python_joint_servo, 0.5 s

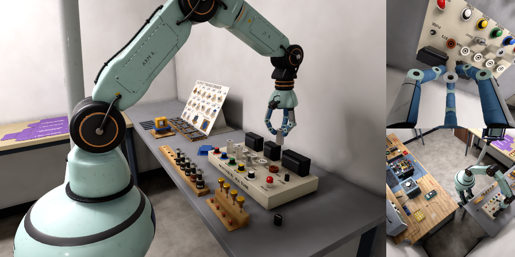R joints 1 32 82 0 58 -87, 555 -12 197, 0 0 -100, 7 100 0, 21, tips 0 -19 146, 17 9 146, -15 9 146. Torso joints 284. Base. Camera -32 -583 493, 38 86 -33, 91 -42 -5
arm.servo_j([0.022, 0.558, 1.438, 0.000, 1.021, -1.527])
arm.gripper.move(0.021)
arm.move_thumb(0.000, -0.019, 0.146)
arm.move_index(0.017, 0.009, 0.146)
arm.move_middle(-0.015, 0.009, 0.146)
torso.move(0.284)
base.move(0.000, 0.000, 0.000)

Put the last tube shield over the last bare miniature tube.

arm.servo_j([0.021, 0.548, 1.452, 0.000, 1.012, -1.526])
arm.gripper.move(0.007)
arm.move_thumb(0.000, -0.005, 0.139)
arm.move_index(-0.002, -0.001, 0.135)
arm.move_middle(0.003, -0.002, 0.135)
base.move(-0.025, 0.003, -0.004)
